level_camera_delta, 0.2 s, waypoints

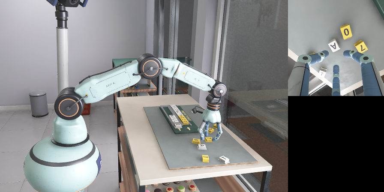R 324 582 1141, -9 100 -1, 89 8 44, 45, tips 0 -30 147, 27 15 147, -26 16 147. Base. Camera 658, 0 31 95, 100 -1 0

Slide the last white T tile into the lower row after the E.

R526510445503460497501i500500500m500500500 B500500500
